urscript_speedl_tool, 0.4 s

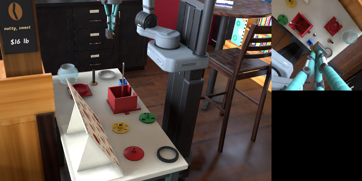R -102 515 1552, -1 100 0, -95 -1 -33, 9. Camera 920, 3 50 86, 100 -6 0

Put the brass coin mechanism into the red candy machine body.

speedl(in_tool([0.217, -0.107, -0.085, -0.01, 0.00, -0.03]), a=5)
rq_move(254)
